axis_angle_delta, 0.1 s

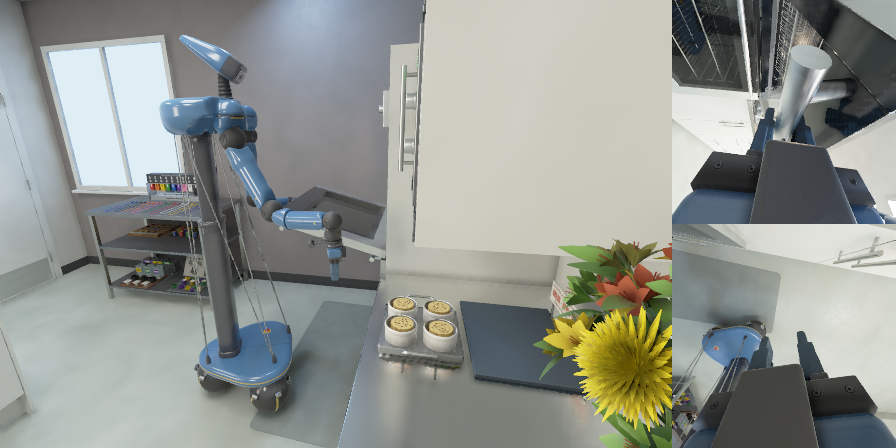R 466 -545 67, 1 0 -100, 0 -100 0, 37. L 422 309 148, 69 -72 11, -11 4 99, 27. Base. Camera 355 -1757 663, 10 95 -30, 99 -11 -2

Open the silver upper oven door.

right position: 0.2 0.2 0.0; rotation: -0.82 0.57 0.02 0.3
left position: -0.2 0.6 -5.8; rotation: 0.53 0.60 0.60 0.8; gripper: 1.0
